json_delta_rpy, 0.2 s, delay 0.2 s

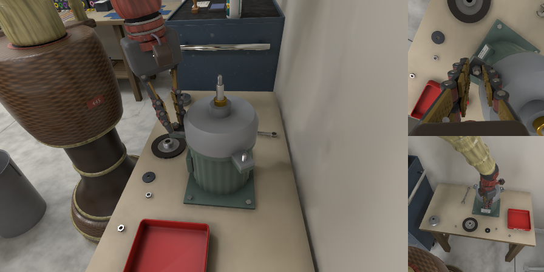R 594 -37 904, 8 4 -100, 48 87 8, 20. Camera 881 -316 1191, -45 60 -66, 83 55 -6

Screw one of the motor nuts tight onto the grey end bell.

{"arm": {"position": {"x": 0.0, "y": -0.7, "z": -0.1}, "grip": 0.08}}
